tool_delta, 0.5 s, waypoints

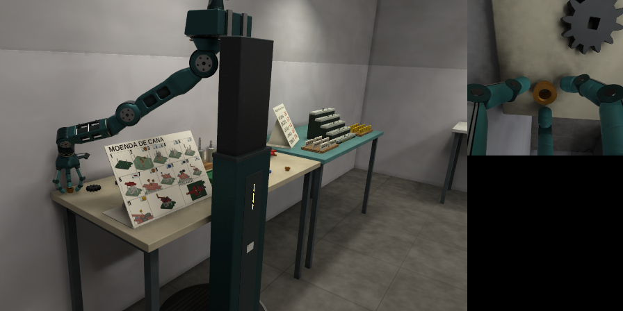R -665 554 1376, 0 100 0, 46 -1 -89, 43, tips 0 -30 152, 26 15 152, -26 15 152. Base. Camera 576, 1 27 96, 100 -4 0

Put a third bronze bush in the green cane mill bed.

R501500500500500499465t500519495i479488493m522488492 B500500500
